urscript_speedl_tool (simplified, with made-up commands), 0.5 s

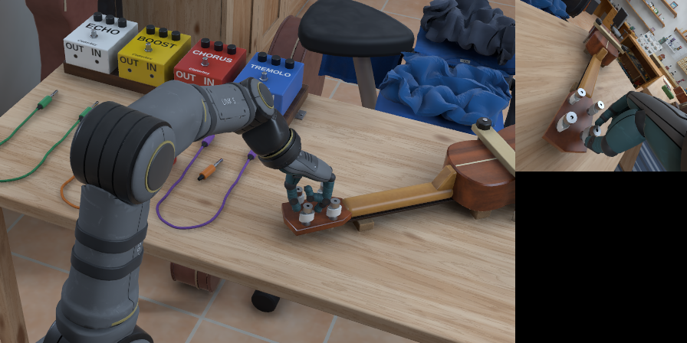R 119 802 917, -1 100 0, 100 1 1, 10, tips 13 23 105, 13 56 106, 5 36 60. Base. Camera 878, 3 63 78, 100 -5 0

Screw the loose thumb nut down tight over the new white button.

speedl(in_tool([-0.001, -0.001, 0.001, 0.00, -0.01, -1.33]), a=5)
rq_move(222)
set_thumb([0.000, 0.000, 0.000])
set_index([0.000, 0.000, 0.000])
set_middle([0.000, 0.000, 0.000])
set_base([0.000, 0.000, 0.000])
